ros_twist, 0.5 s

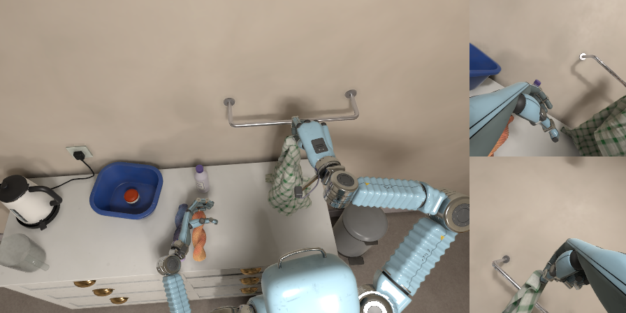R 517 -46 1401, 48 9 -87, 85 16 49, 0, tips 18 79 126, 18 95 126, 7 66 81, -9 64 58, -22 62 51. L 454 233 1002, 16 -96 -24, -99 -17 0, 56, tips 16 -53 128, 25 -125 128, 6 -125 127, -11 -126 123, -28 -129 106. Camera -44 156 2232, 52 -2 -86, -7 -100 -2

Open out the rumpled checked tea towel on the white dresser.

right_twist: {linear: {x: -0.040, y: 0.033, z: 0.224}, angular: {x: 0.03, y: -0.23, z: -0.02}}
right_gripper: {position: 0.000}
right_thumb: {thumb_x: 0.000, thumb_y: 0.000, thumb_z: 0.000}
right_index: {index_x: 0.000, index_y: 0.000, index_z: 0.000}
right_middle: {middle_x: 0.000, middle_y: 0.000, middle_z: 0.000}
right_ring: {ring_x: 0.000, ring_y: 0.000, ring_z: 0.000}
right_little: {little_x: 0.000, little_y: 0.000, little_z: 0.000}
left_twist: {linear: {x: 0.000, y: 0.000, z: 0.000}, angular: {x: 0.00, y: 0.00, z: 0.00}}
left_gripper: {position: 0.056}
left_thumb: {thumb_x: 0.000, thumb_y: 0.000, thumb_z: 0.000}
left_index: {index_x: 0.000, index_y: 0.000, index_z: 0.000}
left_middle: {middle_x: 0.000, middle_y: 0.000, middle_z: 0.000}
left_ring: {ring_x: 0.000, ring_y: 0.000, ring_z: 0.000}
left_little: {little_x: 0.000, little_y: 0.000, little_z: 0.000}
